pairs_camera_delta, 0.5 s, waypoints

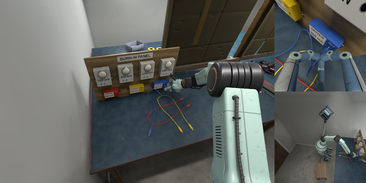R 212 -20 882, -53 18 83, 80 -23 56, 1, tips 0 -8 133, 6 4 129, -7 7 133. Base. Head -16 43. Camera 1408, 0 -73 -68

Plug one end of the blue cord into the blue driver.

position x=-4 y=-10 z=+10 rotation rx=-0.4 ry=+0.6 rz=+0.6 grip=-1 thumb thumb_x=+0 thumb_y=+11 thumb_z=-8 index index_x=-9 index_y=-5 index_z=-7 middle middle_x=+15 middle_y=-11 middle_z=-13 | base forward=+0 left=+0 turn_left=+0.0
